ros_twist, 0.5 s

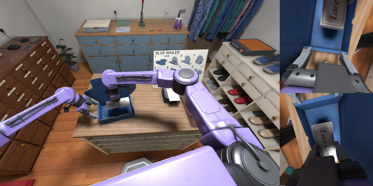R 511 19 981, 0 0 -100, 100 -2 0, 56. L 515 169 939, -1 -38 -92, -100 4 -1, 93. Base. Head -16 52. Camera 120 -20 1538, 59 -17 -79, -27 -96 0

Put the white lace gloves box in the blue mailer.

right_twist: {linear: {x: 0.002, y: 0.030, z: -0.163}, angular: {x: 0.00, y: 0.00, z: 0.00}}
right_gripper: {position: 0.052}
left_twist: {linear: {x: 0.000, y: 0.000, z: 0.000}, angular: {x: 0.00, y: 0.00, z: 0.00}}
left_gripper: {position: 0.094}
cmd_vel: {linear: {x: 0.000, y: 0.000}, angular: {z: 0.000}}
head: {pan: 0.00, tilt: 0.00}
